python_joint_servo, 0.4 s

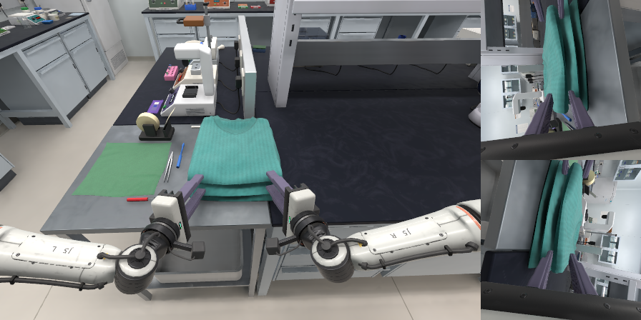R joints 74 39 -122 120 -25 -70 26, 523 -87 920, 91 28 -30, 30 4 95, 36. L joints 66 45 -115 123 -29 -71 26, 511 115 919, 93 -24 -30, -32 -5 -95, 35. Torso joints 404. Base. Head 0 45. Camera 151 0 1375, 71 0 -70, 0 -100 0
right.servo_j([1.285, 0.673, -2.124, 2.089, -0.439, -1.228, 0.457])
right.gripper.move(0.036)
left.servo_j([1.147, 0.785, -2.007, 2.140, -0.510, -1.231, 0.455])
left.gripper.move(0.035)
torso.move(0.404)
base.move(0.000, 0.000, 0.000)
head.move(0.002, 0.782)

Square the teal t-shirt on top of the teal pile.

right.servo_j([1.279, 0.673, -2.124, 2.089, -0.445, -1.231, 0.457])
left.servo_j([1.143, 0.787, -2.009, 2.145, -0.515, -1.235, 0.455])
left.gripper.move(0.036)
